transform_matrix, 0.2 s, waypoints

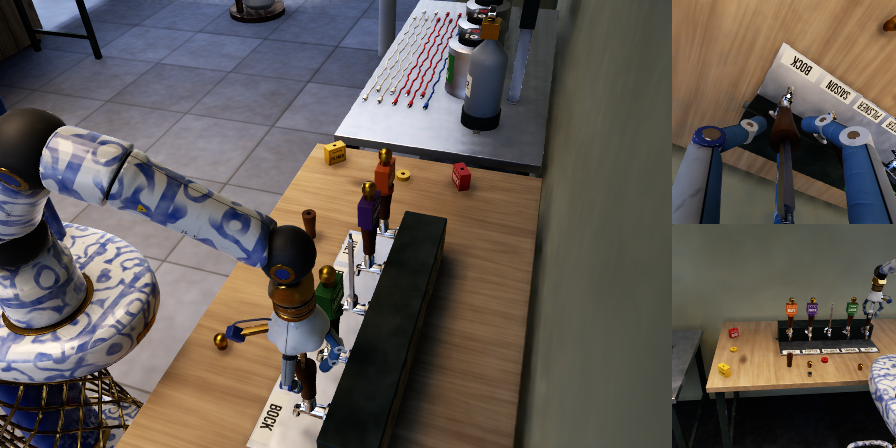R 575 -3 205, 1 1 -100, -1 100 1, 46, tips 0 -31 147, 27 16 146, -27 15 147. Base. Camera 816 -451 941, -28 70 -66, 94 33 -4
matrix: -1.000 -0.013 0.007 0.575 -0.013 1.000 0.007 -0.003 -0.008 0.007 -1.000 0.205; gripper: 0.046; thumb: 0.000 -0.031 0.147; index: 0.027 0.016 0.146; middle: -0.027 0.015 0.147
base: 0.000 0.000 0.000

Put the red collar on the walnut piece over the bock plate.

matrix: -1.000 -0.010 0.009 0.576 -0.010 1.000 -0.002 -0.003 -0.009 -0.002 -1.000 0.221; gripper: 0.058; thumb: 0.000 -0.038 0.147; index: 0.033 0.019 0.147; middle: -0.033 0.019 0.147
base: 0.000 0.000 0.001
